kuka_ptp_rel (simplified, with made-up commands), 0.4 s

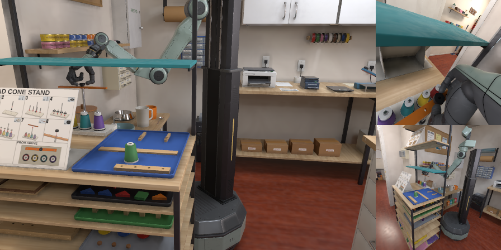R joints 24 27 102 19 -94 -1, 680 -151 1077, 5 25 -97, 98 -18 0, 18, tips 22 30 128, 23 82 130, 8 52 84, -13 48 76. Torso joints 741. Base. Camera 1096 1293 1327, -57 -76 -31, -80 60 0

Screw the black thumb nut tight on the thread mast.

PTP_REL {A1 3.36, A2 9.77, A3 -17.75, A4 16.77, A5 -8.72, A6 -30.57}
GRIP(17.5)
SET_middle({middle_x 0.0, middle_y -0.2, middle_z 2.4})
SET_ring({ring_x 0.0, ring_y 0.1, ring_z 1.7})
